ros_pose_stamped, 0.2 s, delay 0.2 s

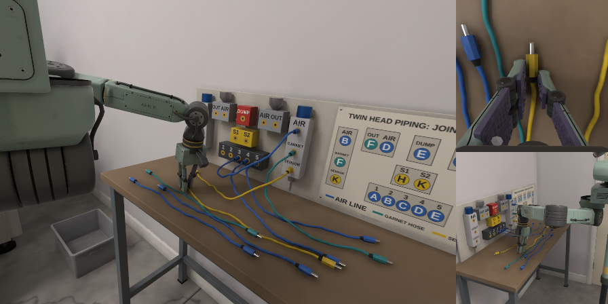R 617 158 22, 4 20 -98, 98 -22 0, 14. Base. Camera 166 -353 353, 76 58 -29, 63 -77 8
pose: {position: {x: 0.6165, y: 0.1583, z: 0.0215}, orientation: {x: -0.777, y: -0.622, z: -0.077, w: 0.064}}
gripper: {position: 0.0140}
base: {forward: 0.0000, left: 0.0000, turn_left: 0.000}

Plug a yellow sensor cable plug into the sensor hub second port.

pose: {position: {x: 0.6175, y: 0.1582, z: 0.0245}, orientation: {x: -0.776, y: -0.622, z: -0.079, w: 0.062}}
gripper: {position: 0.0000}
base: {forward: 0.0001, left: 0.0000, turn_left: 0.000}
